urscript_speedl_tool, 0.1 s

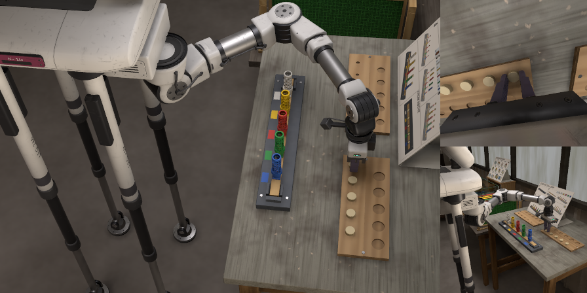R 259 1444 1073, 0 100 0, 15 0 99, 24. Base. Camera 2352, -6 78 62, 100 7 0

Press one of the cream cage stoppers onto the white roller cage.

speedl(in_tool([0.000, 0.000, 0.000, 0.00, 0.00, 0.00]), a=5)
rq_move(224)
set_base([0.000, 0.000, 0.00])
